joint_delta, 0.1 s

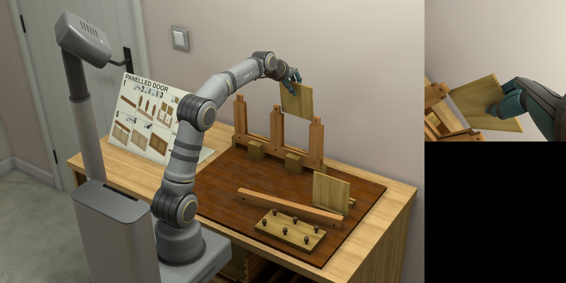R joints -1 21 -3 71 -11 37 -2, 642 -34 318, 22 -23 -95, 98 6 21, 1, tips 13 32 105, 20 46 106, 5 46 105. Torso joints 574. Base. Camera -887 -927 1269, 65 53 -54, 60 -80 -6

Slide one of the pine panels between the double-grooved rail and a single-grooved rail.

R500500500500500500500499t501511496i499495499m500495498 B500500500
